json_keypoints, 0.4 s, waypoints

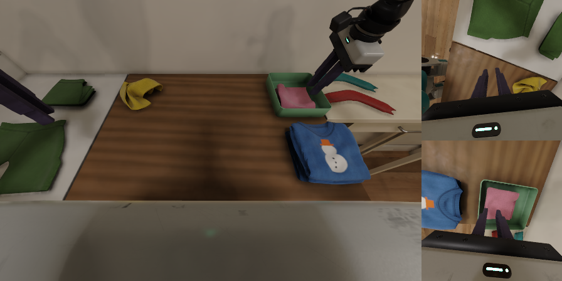R 539 -343 116, 18 0 -98, 98 0 18, 24. L 363 391 174, 4 0 -100, 87 50 3, 22. Base. Head 0 58. Camera 139 0 422, 53 0 -85, 0 -100 0
{"right": {"points": [517.4, -343.7, 234.6, 517.1, -343.4, 112.6, 560.6, -343.5, 120.4]}, "left": {"points": [358.8, 390.8, 293.8, 381.5, 401.8, 174.6, 344.9, 380.8, 173.2]}, "base": [0.0, 0.0, 0.000], "head": [0.002, 1.018]}

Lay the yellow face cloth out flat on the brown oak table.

{"right": {"points": [488.7, -333.2, 277.0, 490.4, -318.6, 155.9, 533.7, -321.2, 164.2]}, "left": {"points": [411.1, 365.6, 285.0, 427.0, 384.5, 165.7, 401.7, 350.7, 164.4]}, "base": [-0.3, 0.0, 0.000]}
